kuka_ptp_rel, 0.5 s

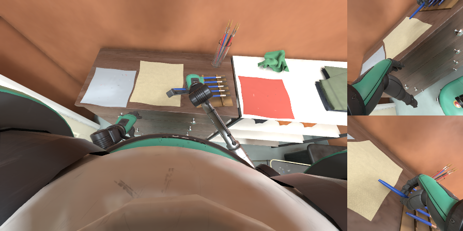R joints 4 12 -39 113 -18 -65 37, 433 -12 220, 22 3 -97, 96 14 22, 7, tips 15 37 124, 23 58 125, 7 58 125, -10 43 56, -22 42 51. L joints -54 54 -12 142 -18 -52 65, 204 218 167, 0 0 -100, -100 0 0, 96, tips 15 12 123, 21 -106 124, 4 -106 125, -13 -107 122, -28 -104 102. Torso joints 355. Base. Head 9 66. Camera 71 9 720, 38 6 -92, 15 -99 0

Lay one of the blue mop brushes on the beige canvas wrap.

R: PTP_REL {A1 15.50, A2 -8.29, A3 -15.46, A4 -16.75, A5 -5.38, A6 -6.72, A7 18.05}
R: GRIP(0.0)
L: PTP_REL {A1 -0.34, A2 0.06, A3 0.22, A4 0.12, A5 -0.14, A6 0.10, A7 0.14}
